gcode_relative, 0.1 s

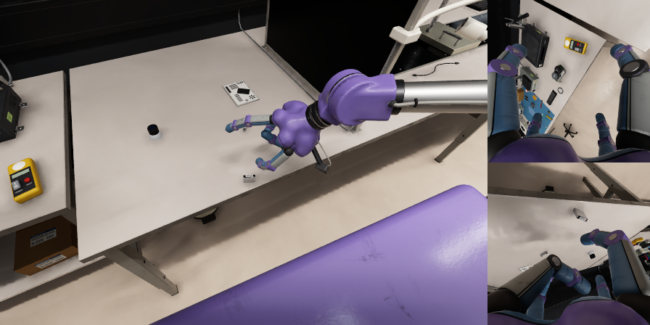R 464 -242 108, 43 41 -80, 39 72 57, 55, tips 0 35 122, 45 0 179, 0 109 179, -45 0 179. L 473 416 361, 53 19 -82, -18 -93 -33, 195, tips 0 110 179, 110 0 179, 0 -110 179, -110 0 179. Camera 89 -28 601, 56 -23 -80, -38 -93 0

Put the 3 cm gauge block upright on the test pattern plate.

T1 G91 G1 X-2.6 Y6.6 Z-3.8 A1.2 B0.3 C1.0 S55.6
